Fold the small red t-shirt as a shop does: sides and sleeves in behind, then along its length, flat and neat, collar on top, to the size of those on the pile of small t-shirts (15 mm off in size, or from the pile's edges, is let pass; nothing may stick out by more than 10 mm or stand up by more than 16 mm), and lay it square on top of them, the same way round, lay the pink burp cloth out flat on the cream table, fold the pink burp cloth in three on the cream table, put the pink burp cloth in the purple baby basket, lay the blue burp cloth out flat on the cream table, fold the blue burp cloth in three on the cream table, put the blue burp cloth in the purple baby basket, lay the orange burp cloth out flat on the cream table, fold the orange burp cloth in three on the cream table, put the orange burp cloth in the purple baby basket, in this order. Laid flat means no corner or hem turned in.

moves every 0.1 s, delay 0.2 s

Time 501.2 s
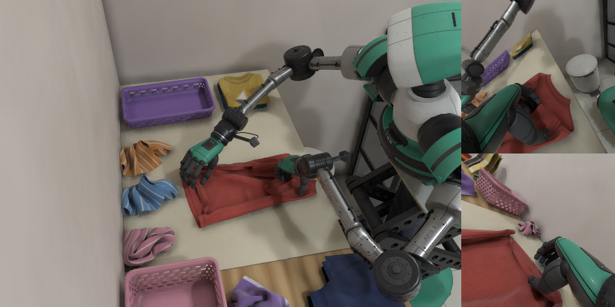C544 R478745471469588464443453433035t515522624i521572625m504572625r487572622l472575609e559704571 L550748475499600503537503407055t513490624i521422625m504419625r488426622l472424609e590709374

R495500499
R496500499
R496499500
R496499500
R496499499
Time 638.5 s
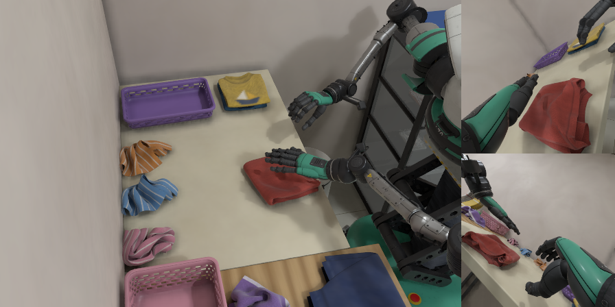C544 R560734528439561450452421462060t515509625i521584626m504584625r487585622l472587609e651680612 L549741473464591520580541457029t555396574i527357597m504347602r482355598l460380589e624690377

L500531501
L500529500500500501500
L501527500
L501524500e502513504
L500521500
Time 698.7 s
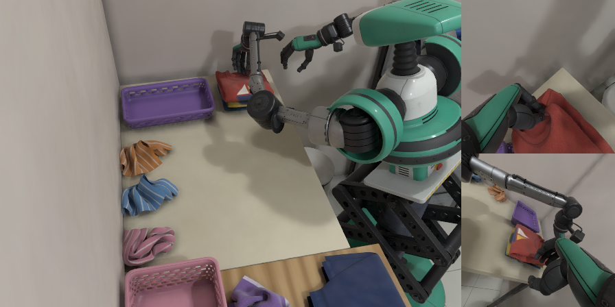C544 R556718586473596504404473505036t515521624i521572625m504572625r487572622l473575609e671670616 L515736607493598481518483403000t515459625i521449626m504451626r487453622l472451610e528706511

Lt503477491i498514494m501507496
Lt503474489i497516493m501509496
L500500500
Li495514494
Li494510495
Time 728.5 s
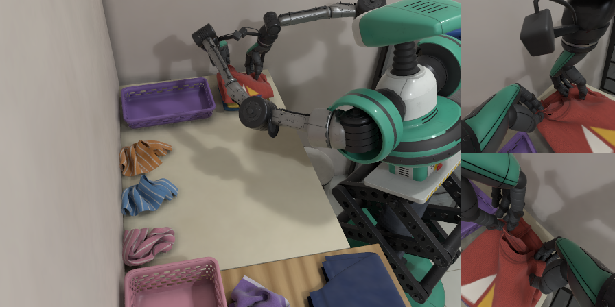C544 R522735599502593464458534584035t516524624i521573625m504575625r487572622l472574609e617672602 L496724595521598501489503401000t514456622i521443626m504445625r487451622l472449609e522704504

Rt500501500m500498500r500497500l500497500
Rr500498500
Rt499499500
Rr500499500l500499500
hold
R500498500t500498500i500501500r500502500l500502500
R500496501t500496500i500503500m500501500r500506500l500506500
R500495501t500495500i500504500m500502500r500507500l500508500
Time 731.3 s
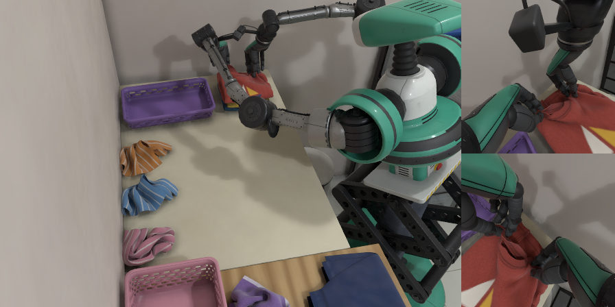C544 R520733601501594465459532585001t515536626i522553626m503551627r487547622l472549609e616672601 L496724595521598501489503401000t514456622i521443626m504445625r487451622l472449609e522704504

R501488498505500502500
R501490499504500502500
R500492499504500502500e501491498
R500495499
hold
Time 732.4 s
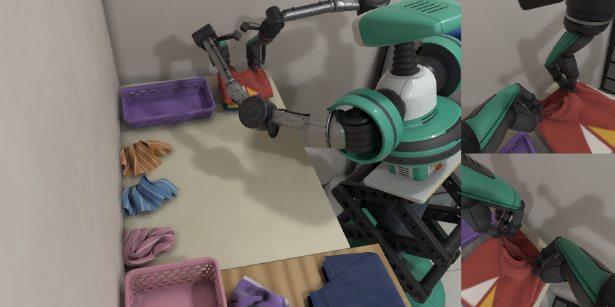C544 R521726600496597475457521588000t515540625i520555626m503553626r487547622l472549609e619666601 L496723595521598501489503401000t514456622i521444626m504445625r487451622l472449609e522704503

R507481488503496501500 L507485486502501501500
R507482487504496501500 L506485485502501501500
R507482485504496502500 L506485484503501502500
R508482483504495503500e509486499 L507486482503501502500
R508483481504495503500e509484497 L507488480503501502500
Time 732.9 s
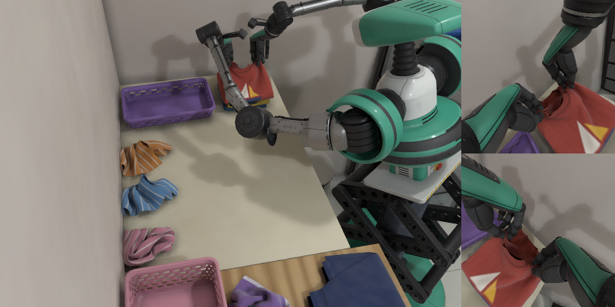C544 R524717594494598481451513586000t515541625i520555626m503553626r487547622l472549609e623661602 L499715588517598505488507401000t514456622i521444626m504445625r487451622l472449609e519707497

R507486478504496502500e505487496 L506489478503501501500e494506477
R506488476504496502500e503490496 L505490475504501499500
R505490473505497502500e502489494 L505491473505501498500
R506490471505497503500e500488492 L506492471505500499500
R507492469504497503500e500489492 L506494470505500499500
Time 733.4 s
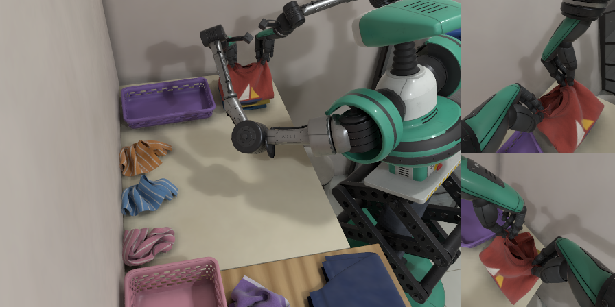C544 R528710584491599488443504582000t515541625i520555626m503553626r487547622l472549609e627654600 L502709577515598512486514402000t514456622i521444626m504445625r487451622l472449609e516711485

R507493469504498503500 L506495470506500498500
R507496470504498503500 L506497472506501498500
R506498471504498503500 L506499473505501499500
R506501473504498503500 L505502474505500499500t503484493
R506503474503498502500 L505505475506500498500
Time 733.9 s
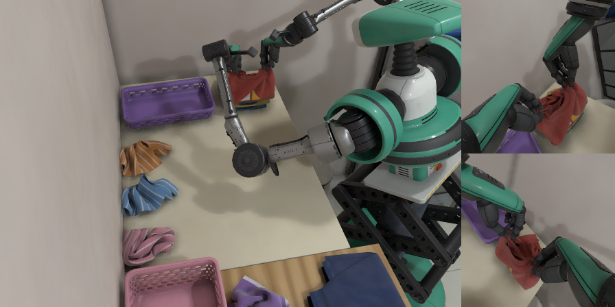C544 R531707568485599496440494580000t515541625i520555627m503553626r487547622l472549609e627648596 L506707562517596522486525404000t514456622i521444626m504445625r487451622l472449609e516717469

R505505475503498502500e494493489 L505506477506500498500
R504507477503498502500 L504507478505500499500
R504508479503498502500 L504508480504501499500
R505509480503498502500 L504509481504501499500
R504509482503498502500 L503510482504500499500
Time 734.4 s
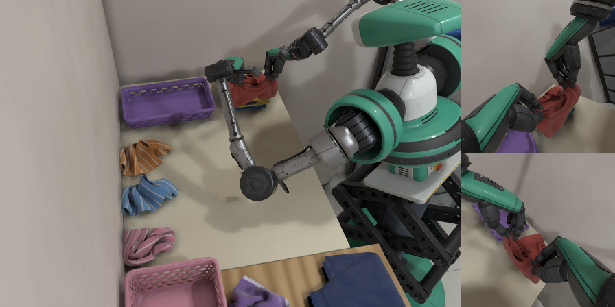C544 R534710555481598501438487577000t515541625i520555627m503553626r487547622l472549609e623645590 L508710549518593532487535407000t514456622i521444626m504446625r487451622l472449609e521723453

R504509483502499502500 L503510484504500499500
R503505489 L502506490
R501502496 L501502497
hold
R500500501500499500500
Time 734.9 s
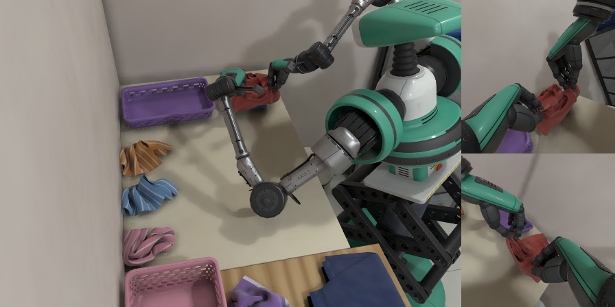C544 R536713548478597504437482575000t515541625i520555627m503553626r487547622l472549609e619644586 L510714542519590538487541410000t514456622i521444626m504446625r487451622l472449609e527728443

hold
hold
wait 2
Le500497497
Le497485486
Le494472477
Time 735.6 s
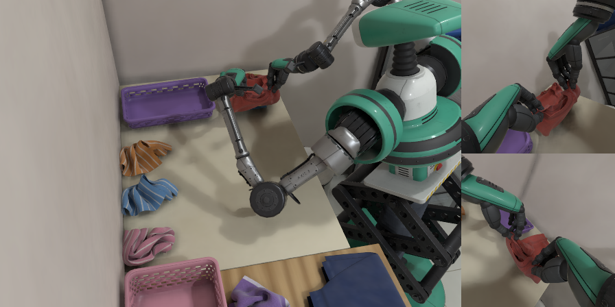C544 R536714548478597504436482575000t515541625i520555627m503553626r487547622l472549609e619644586 L510714542519591538487540409000t514456622i521444626m504446625r487451622l472449609e527728443

Le493465474
Le495463476
Le496463480
Le498464482
Le498467488
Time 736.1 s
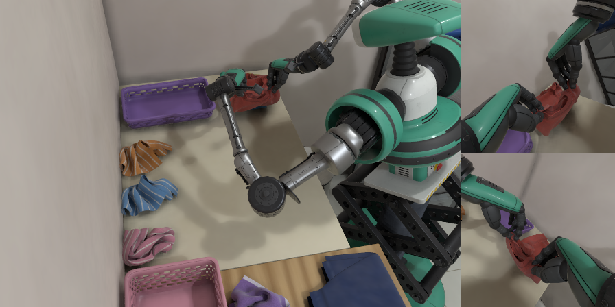C544 R536714548478597504436482575000t515541625i520555627m503553626r487547622l472549609e619644586 L510714542519591537487540409000t514456622i521444626m504446625r487451622l472449609e525714433

Le499471491
L500500500e500477493
Le501482494
Le500485498
hold
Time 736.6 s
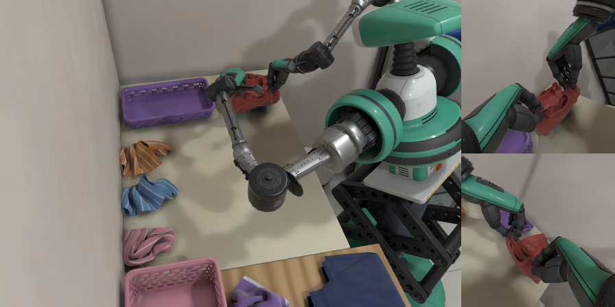C544 R536714548478597504436482575000t515541625i520555627m503553626r487547622l472549609e619645586 L510714543519591538487540409000t514456622i521444626m504446625r487451622l472449609e524697427

hold
hold
hold
hold
R502504495501500501500 L502504495502500499500
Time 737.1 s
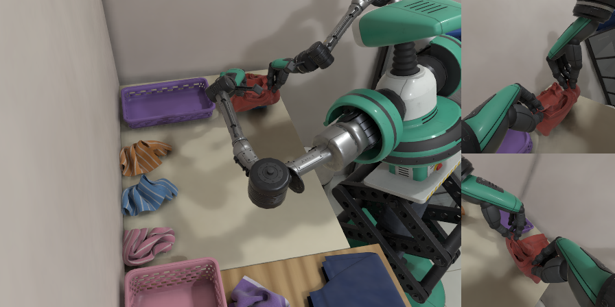C544 R536714548478597504436482575000t515541625i520555627m503553626r487547622l472549609e619644586 L510714542519591538487540410000t514456622i521444626m504446625r487451622l472449609e524694426

R502508491502500502500 L502508491503500499500
R503510488502499502500 L501510488503499500500
R503511488502499502500 L502511488504500500500
R503512488503499502500 L503513487504500499500
R503514487503498502500 L503514487504500499500
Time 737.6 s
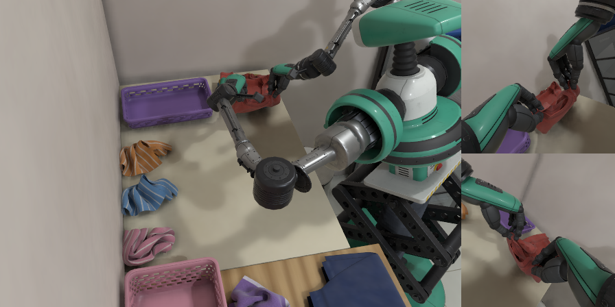C544 R537717544475597506436479574000t515541625i520555627m503553626r487547622l472549609e617645584 L511717539519589541487544411000t514456622i521444626m504446625r487451622l472449609e527689422

R503515486503498502500e486513497 L503515486505500499500
R503516487502499503500e484520501 L503516486505500499500e510492491
R503515488502499503500e485520500 L502515487505500499500e509503491
R503514489502499502500e487518499 L502514489504500499500e507512492
R503513490503499502500e488517498 L502513490504500499500e507515491
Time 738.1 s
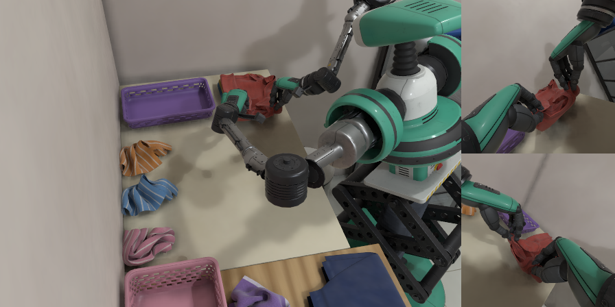C544 R538725538471595510435473571000t515541625i520555627m503553626r487547622l472549609e611650581 L512725532521585549488552415000t514456622i521444626m504446625r487451622l472449609e532680416

R503514490503498502500e488518497 L503514489504501499500e507518491
R503515490503498503500e487520497 L503516489503501499500e508518491
R502515490503498503500e487522497 L502516490503500500500e508516492
R503517490503498503500e488525496 L502517490504500499500e508516494
R503516491503498503500e489525496 L503516490504500499500e507515494
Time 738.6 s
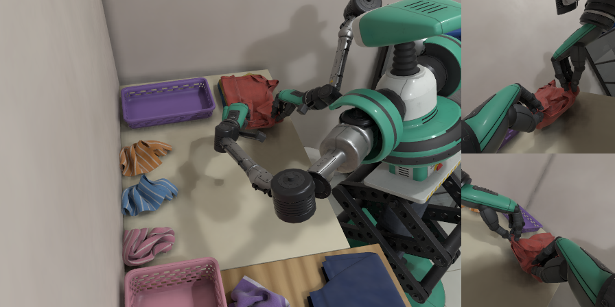C544 R539732532466593514434466567000t515541625i520555627m503553626r487547622l472549609e604659580 L513732527522580555489558420000t514456622i521444626m504446625r487451622l472449609e537688412

R503514492503499503500e490524496 L502514491503500499500e509515496
R502514492503499503500e492521496 L502514492503500500500e506515496
R502514493503498503500e493518495 L502513493503500500500e506513497
R501508496e496510497 L501508496e504507498
L501503499
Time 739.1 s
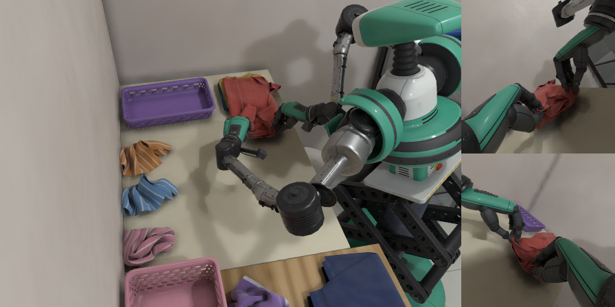C544 R540740528461590518434459563000t515541625i520555627m503553626r487547622l472549609e598672578 L514740522522576561489564424000t514456622i521444626m504446625r487451622l472449609e541696409

hold
hold
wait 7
R501504500 L500503500
R501508500e499511502 L499506499
R501509500e499516503 L499508499
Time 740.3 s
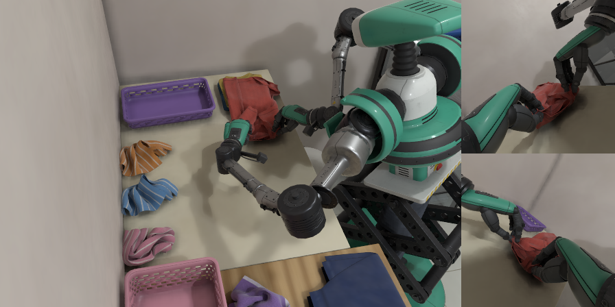C544 R541742527460590518434458562000t515541625i520556627m503553626r487547622l472549609e597674578 L515742522523576561489564424000t514456622i521444626m504446625r487451622l472449609e542698408

R501508501t503525489m502492496e499515502 L499507500
R500505502t502518492i500487495m501495497r500503500l500503500e500511503 L499505500
R498500504t501508497i501493497m501498498r500505500l500504500e502509505
R497497504t500495499i501504499m500506499r500511500l500510500e503508506
R497497504t500499500i500499499m501501499r500506500l500505500e503508507
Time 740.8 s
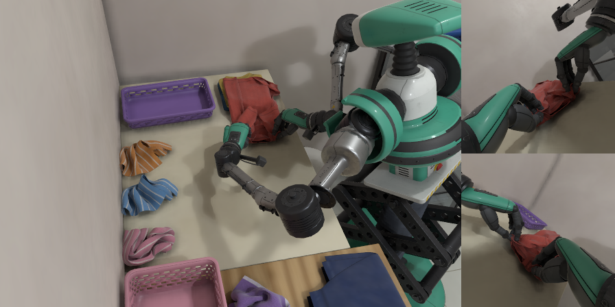C544 R541746527460590518434458562000t515541625i520556627m504553626r487547622l472550609e597680579 L514745521523576561489564424000t514456622i521444626m504446625r487451622l472449609e541698409

R497498504t499493500i500504499m501506500r500508500l501507500e502508505
R496498504t500488500i500509499m500510500r500508499l500509500e502510505
Rt500482499i500515499m500513500r500513500l500514500e504523508
R500500502500501500500t500489500i500510500e507537509
R501501502t500496500r500507500e509543507
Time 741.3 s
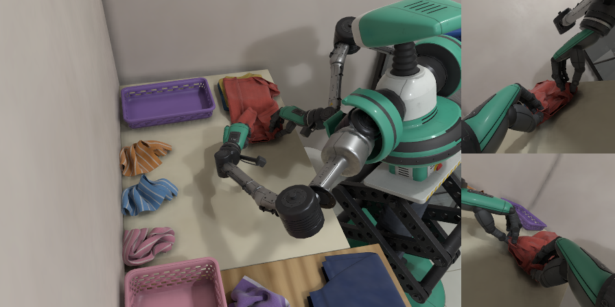C544 R539744529460590518434458562012t515533625i521560625m504560625r487559621l472561609e599685583 L514745521523576561489564424000t514456622i521444626m504446625r487451622l472449609e541699409

R501501502t500501500i500500501e510544505
R501502501501500500500t500502500r500501500e511545502
R500502501i500499500e513544498
R500501501500500500500e514541495
R501501501e515540493
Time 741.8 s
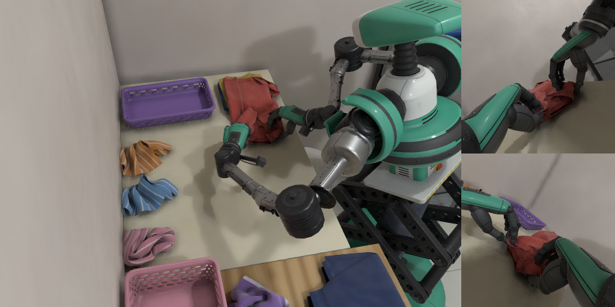C544 R539744529460590518434458562031t515524624i521570626m504569625r487570621l472572609e603706586 L514745521523576561489564424000t514456622i521444626m504446625r487451622l472449609e541699409

R501501500500500500500e516540490
R501501500e517539486
R501502501e518537484
R501501499t500498500i500502500m500502500r500502500l500502500e516533482
R505496491501500500500e506520481
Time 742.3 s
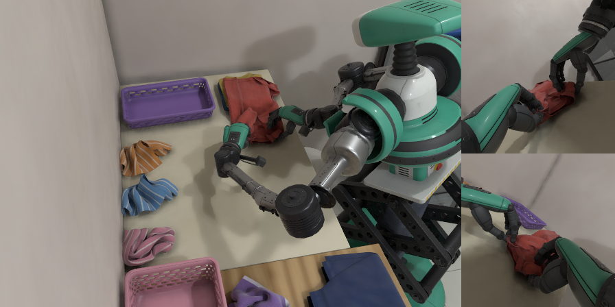C544 R539744529460590518434458562030t515524624i521569625m504569625r487570622l472572609e611728581 L514745521523576561489564424000t514456622i521444626m504446625r487451622l472449609e541698409

R508490483e496506484
R509481486500497498500e492496493
R507475495499494496500e493491502
R506468502499491494500e493489506
R507466504499490493500t500499500i500501500l500501500e500505492
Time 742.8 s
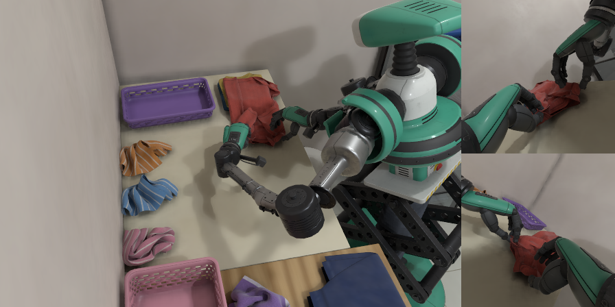C544 R542740525460590518433458561034t515522624i521571625m504571625r487572622l472573609e614736574 L514745521523576561489564424000t514456622i521444626m504446625r487451622l472449609e541699409

R509471507500489493500
R510478513501489495500i500501500m500501500r500501500l500502500e504496512
R511482524501489496500t500499500e509484534
R511484535500489497500t500499500i500501500m500502500r500502500e518484542
R511486545500489497500t500499500i500501500e528481550
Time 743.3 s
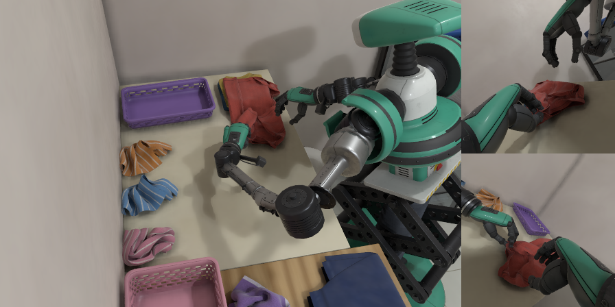C544 R546725528468594512419466547035t515522624i521572625m504572625r487572622l472575609e613735576 L514745521523576561489564424000t514456622i521444626m504446625r487451622l472449609e541699409

R510489549501489496500t500498500i500502500m500502500r500502500l500501500e536476553
R508491549501489496500r500501500e541481544
R506493546500489497500e542491531
R504497541500489498500
R502499537500490499500
